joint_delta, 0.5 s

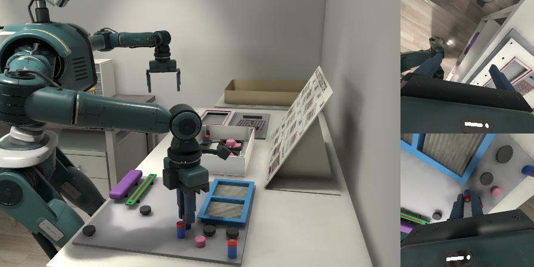R joints 75 83 -87 89 -92 78 -18, 399 -521 40, 0 0 -100, 41 -91 0, 16. L joints 89 77 -85 115 -89 93 -54, 389 356 133, 0 -1 -100, 100 -3 0, 110. Torso joints 350. Base. Camera 345 -1228 462, 12 94 -32, 99 -13 -2

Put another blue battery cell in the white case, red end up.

R541509543530504584519484 B500500500
